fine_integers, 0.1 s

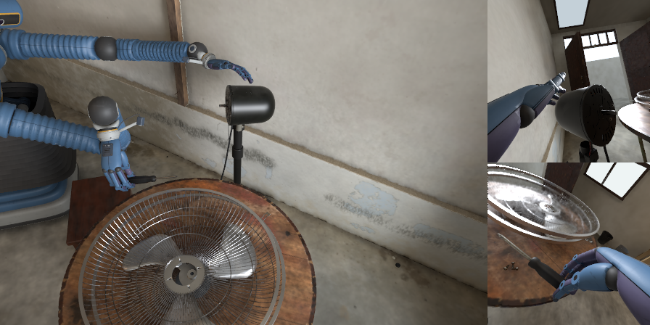R 661 -697 756, 24 -4 -97, -31 -95 -4, 22, tips 15 23 145, 24 60 142, 6 61 142, -10 47 136. L 1062 -398 836, 5 -83 -55, -70 36 -61, 5, tips 62 -120 84, 26 -137 132, -5 -143 138, -21 -132 135. Camera 765 -1476 1616, 23 65 -73, 96 -29 5
66072,-69713,75648,-30745,5036,-3794,2204,1514,2344,14451,2406,6014,14220,641,6083,14225,-1012,4657,13557,106158,-39842,83585,9934,-23148,12731,488,6189,-12003,8367,2637,-13654,13241,-535,-14328,13802,-2062,-13218,13517

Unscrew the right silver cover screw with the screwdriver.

68072,-68670,77339,-30513,4357,-5735,725,1901,5362,14191,2095,4201,13511,532,5054,13789,-1013,4650,13559,106149,-39838,83589,9931,-23149,12729,508,6155,-12075,8355,2634,-13657,13238,-493,-14287,13849,-2084,-13279,13545
